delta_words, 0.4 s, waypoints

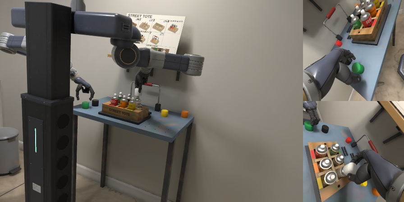R -47 285 1352, 0 100 0, -26 0 97, 34, tips 15 21 124, 23 70 125, 6 70 125, -10 43 56, -22 42 51. L -389 391 1414, 1 100 0, -91 0 -42, 60, tips 15 -9 124, 24 -84 126, 6 -85 125, -10 -40 66, -22 -39 60. Base. Camera 460, 3 25 97, 99 -11 0

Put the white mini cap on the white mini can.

R down 15 near 1 tipaway 0 close 13t502525493i499488497m500487496r500501500l500500500 L right 1 near 1 tipaway 0t500500501i500499500m500500500r500500500l501500500 B500500500
